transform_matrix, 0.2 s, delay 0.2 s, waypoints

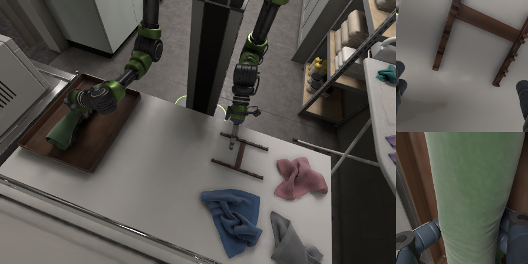R 565 -404 911, 4 -53 -85, 2 85 -53, 5, tips 0 -9 141, 12 12 144, -12 13 145. L 433 237 950, 14 3 -99, 95 26 15, 126, tips 0 75 145, 12 -74 147, -12 -74 146. Base. Camera 864 177 1628, -48 -8 -87, -32 94 9
right matrix: -0.999 0.022 0.040 0.565 -0.002 0.847 -0.532 -0.404 -0.046 -0.531 -0.846 0.911; gripper: 0.005; thumb: 0.000 -0.009 0.141; index: 0.012 0.012 0.144; middle: -0.012 0.013 0.145
left matrix: -0.263 0.954 0.145 0.433 0.965 0.261 0.029 0.237 -0.010 0.147 -0.989 0.950; gripper: 0.126; thumb: 0.000 0.075 0.145; index: 0.012 -0.074 0.147; middle: -0.012 -0.074 0.146
base: 0.000 0.000 0.000

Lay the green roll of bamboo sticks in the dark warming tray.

right matrix: -0.996 0.039 0.079 0.565 -0.008 0.850 -0.527 -0.375 -0.087 -0.526 -0.846 0.899; gripper: 0.000; thumb: 0.000 0.007 0.132; index: 0.012 -0.003 0.137; middle: -0.012 -0.004 0.137
left matrix: -0.255 0.956 0.147 0.433 0.967 0.253 0.036 0.238 -0.003 0.151 -0.988 0.950; index: 0.012 -0.074 0.146
base: 0.000 -0.001 0.000
